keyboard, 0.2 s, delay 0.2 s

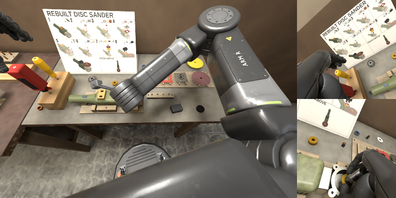R -71 430 263, -16 99 4, 23 0 97, 11, tips 18 28 107, 18 64 108, 6 44 67, -10 41 60, -21 40 55. L -325 174 234, 0 100 0, 12 0 -99, 96, tips 15 12 123, 21 -106 124, 4 -106 125, -13 -107 122, -28 -104 102. Base. Head -17 53. Camera 488, 3 86 50, 100 -4 0

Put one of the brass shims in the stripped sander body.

R> z5 thumb 0 -1 0 index 0 1 0
